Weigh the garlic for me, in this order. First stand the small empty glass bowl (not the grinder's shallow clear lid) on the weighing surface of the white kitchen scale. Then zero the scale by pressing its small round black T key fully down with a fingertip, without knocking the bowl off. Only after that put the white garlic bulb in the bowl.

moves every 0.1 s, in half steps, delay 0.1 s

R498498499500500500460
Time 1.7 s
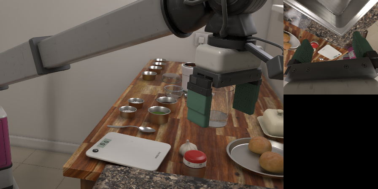C519 R532551365500600500416500445094e514511380

R497500510500500500460
R499502529501500498460
R499506553501498498468
R499510570
R499514588501498498500
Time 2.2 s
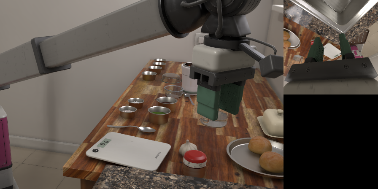C519 R532553372500600500417500445040e513512385

R498516599501498498500
R498518609501498498500
R499518612502498497500
R499518612502498497500
R499518612502496497500
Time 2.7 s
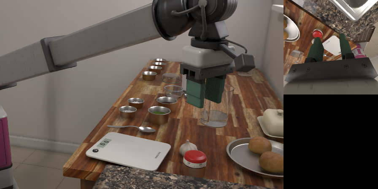C519 R532558399502600501418503443040e512517409

R499518612
R498516609503498500500
R498516609503498500500
R498518609502498497500
R499518612502496497500
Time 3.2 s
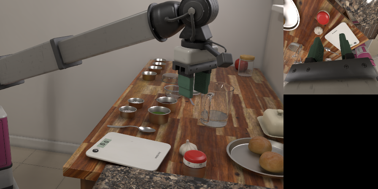C519 R532563428503600503419504441040e510522436

R497518611
R498518609503498500500
R500518610502498497500
R500516610502496497500
R497516611
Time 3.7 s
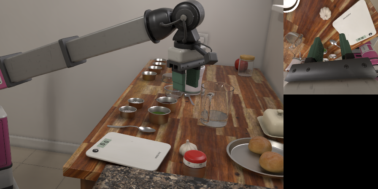C519 R532568458505600504421507440040e508527462

R497518611504498498500
R498518609504498498500
R498518609502498497500
R500516610502496497500
R497518611
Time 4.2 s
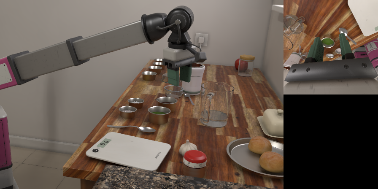C519 R531574487507600506422509438040e506532488

R498518609
R498518609502498497500
R498516609502496497500
R497516611504496498500
R500518610
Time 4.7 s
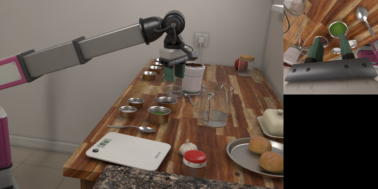C519 R531579516509599507424511436040e504537514

R500518610502498497500
R498518609
R497516611504496498500
R498516609
R500516610
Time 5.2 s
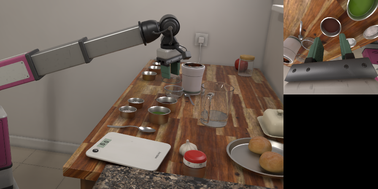C519 R531584545510599509426514434040e502543539

R498518609502498497500
R498520609502496497500
R499522608
R501526602501498498500
R501530592
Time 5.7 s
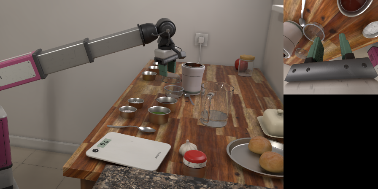C519 R531590574511599510427515433040e502548564

R500530572503498500500
R503530551
R502526531
R501520516501500498500
R500512507
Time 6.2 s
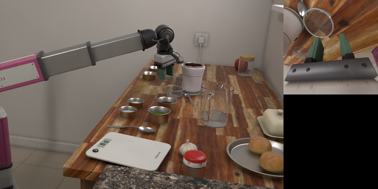C519 R532598589512599511428516433040e502555579

R500508503
R500504500
hold
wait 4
R498494496
hold
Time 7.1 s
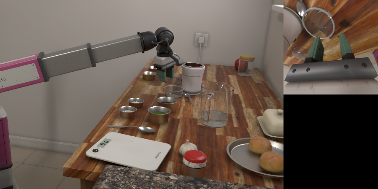C519 R532600590512599511428517433040e502558580

hold
hold
R504518488
R511540478
R511554481
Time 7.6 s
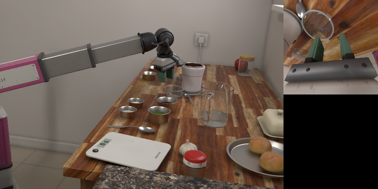C519 R533603588512599511428517433040e502559579

R509554491
R506552499
R506542502
R502522501
R501506498
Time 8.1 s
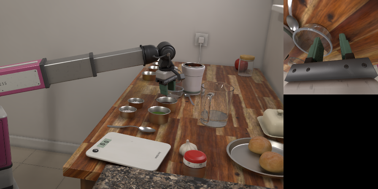C519 R535616587512599511428517433040e504571578

R500498497
R500496497500500500460
R498496499
hold
hold
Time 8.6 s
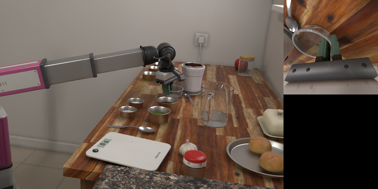C519 R535617587512599511428517433007e504572578

hold
hold
R498478499
R500458497
R497434490500502500500
R492422480
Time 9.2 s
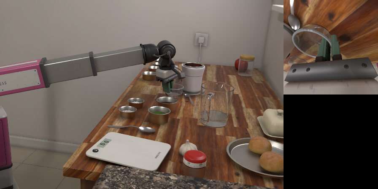C519 R535613587512599511428517433007e504569578

R484418454
R475430428500502500500
R469454406
R467478395500502500500
R465492391500502500500
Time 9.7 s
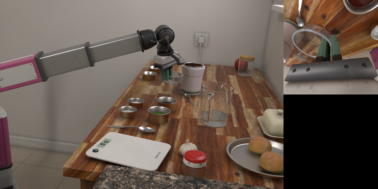C519 R531596573512599511427516434007e500554566

R463496390
R464498388500502500500
R464498388
R464496388500502500500
R463496390
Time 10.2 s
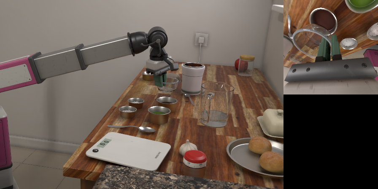C519 R522595545512599511426517435007e491554541

R463496390500502500500
R463496390
R464496388498502499500
R466498390498502499500
R465498391500504500500
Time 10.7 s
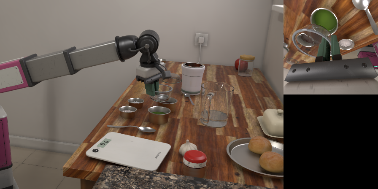C519 R512595517512599511425517436007e483554516

R465496391
R463496390
R464496388498502499500
R464498388
R463498390500502500500
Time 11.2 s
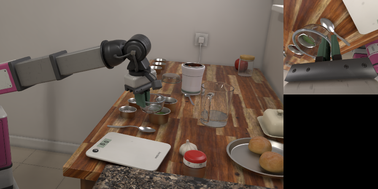C519 R503595489513599511424517438007e474554491

R463498390
R465500391500502500500
R469512402
R473524417
R481534440
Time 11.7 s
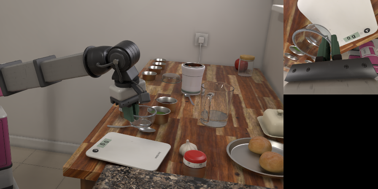C519 R494597461513599511423517439007e467555467

R488538462
R492532480
R496522492
R498514499
R498508499500502500500
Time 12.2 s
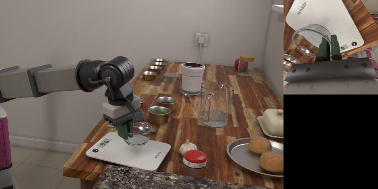C519 R491605452513599511423517439007e464563459

hold
R498498499500500500500
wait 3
R500498500
hold
R500498500
hold
hold
R498512499
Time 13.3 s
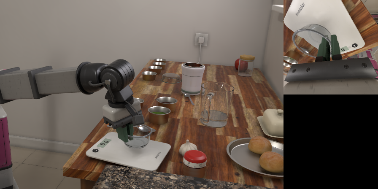C519 R492607452513599510422516439007e464564459

R498526499
R498528499
R498518499
R498508499
R500502500
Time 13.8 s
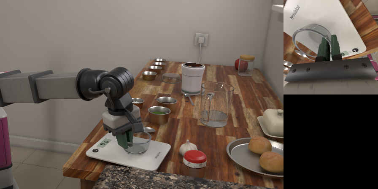C519 R491612452513599510422516439007e464569459

hold
hold
R500502500500500500523
hold
hold
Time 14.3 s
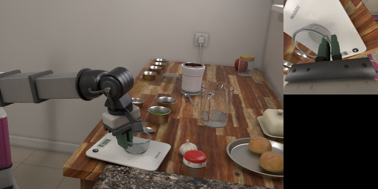C519 R491612452513599510422516439007e464569460

hold
hold
hold
hold
hold
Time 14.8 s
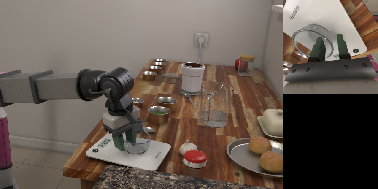C519 R492613452513599510422516439030e464569460

R496478495496500502500
R487458491490500503470
R461452492485500504500
R435462498481502506500
R417494502480502508500
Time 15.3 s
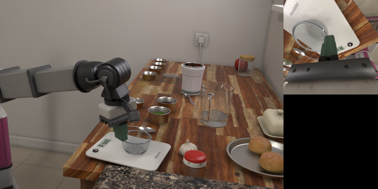C519 R487605451511599502422510438000e462563461

R418528505483502507500
R439552503489500505500
R467558501
R488548499
R496530499
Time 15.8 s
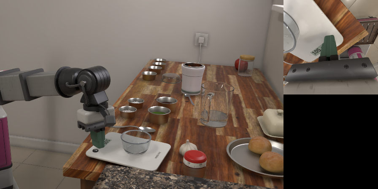C519 R472615452506599492421500438000e448570468

R498520499
R500518500
hold
R500508500
hold
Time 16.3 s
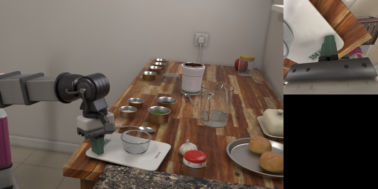C519 R471619452506599492421500438000e447575468

hold
R500490500
R502468501500500500540
R505442503502500501540
R514428508502500501540
R541434522502500501540
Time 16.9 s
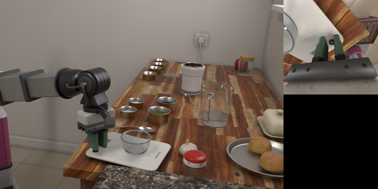C519 R472613453506600493421500438032e448570469

R566450538503500502500
R586472544
R595488543503500502500
R602498536505500503500
R605498528
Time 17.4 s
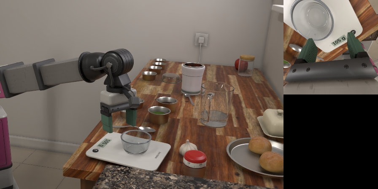C519 R489602462504600494421500438072e465560475

R608498518504500501500
R607498508504500501500
R610498497503500502500
R607498488503500502500
R596498483
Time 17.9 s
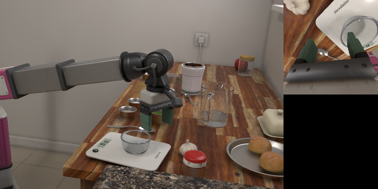C519 R517603466501600498421500438072e494559476

R581498479503500500500
R563502481502500501500
R548506485502500501500
R530510489
R517512493
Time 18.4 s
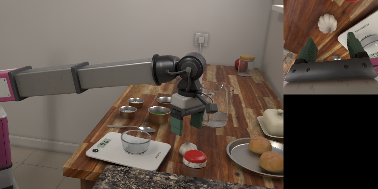C519 R537604462500600500421500438072e515559471

R505510496
R501506498
hold
hold
hold
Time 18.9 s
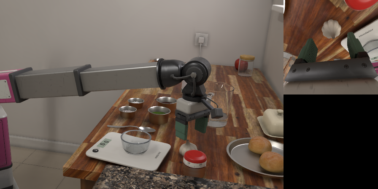C519 R540606461500600500421500438072e517562470

hold
R497516498
R495538497
R495550497
R497550498
R498544499
R498536499
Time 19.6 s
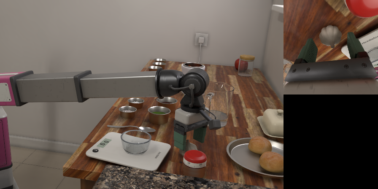C519 R539616461500600500421500438072e516570470

R498520499
R498506499
hold
R498496499500500500479
hold
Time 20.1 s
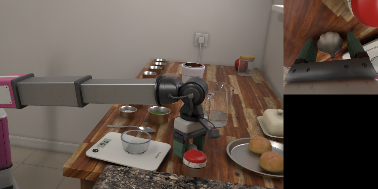C519 R539621461500600500421500438072e516575470

R498498499
hold
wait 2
R498480499504500498504
R500458500506500495500
R498436499507500490500
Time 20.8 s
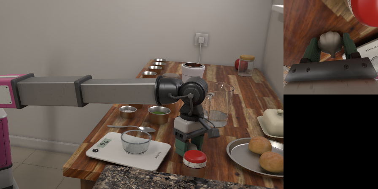C519 R539620461500600500421501438055e516574470

R494422498508500489500
R475412497509500487500
R452414495510500485500
R423434491512500484500
R405462489514500483500
